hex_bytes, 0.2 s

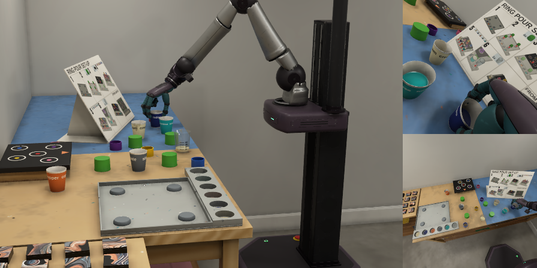R -179 511 2229, -12 99 -6, -89 -14 -44, 45, tips 15 14 124, 24 73 125, 6 75 125, -10 40 66, -21 39 60. Base. Camera 1399, 0 25 97, 100 -1 0

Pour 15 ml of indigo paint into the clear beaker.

800800800800800800B1E7FF8637FB8028187FB8007C27FC8017FF7EB7FB8097EC800800800
